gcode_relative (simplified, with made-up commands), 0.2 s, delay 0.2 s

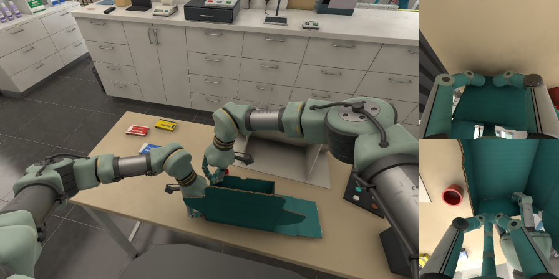R 486 98 87, -14 14 -98, -86 48 19, 0, tips 0 -7 146, 4 4 147, -7 3 148. L 411 101 13, -7 -41 -91, 82 50 -29, 17, tips 0 16 132, 15 -9 133, -15 -9 133. Base. Camera 105 21 668, 68 16 -72, 23 -97 0

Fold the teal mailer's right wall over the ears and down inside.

T2 G91 G1 X0.0 Y0.0 Z0.0 A0.0 B0.0 C0.0 S36.0
T2 M100 (index) 3.7 -1.8 0.1
T2 M100 (middle) -2.8 -1.4 0.1
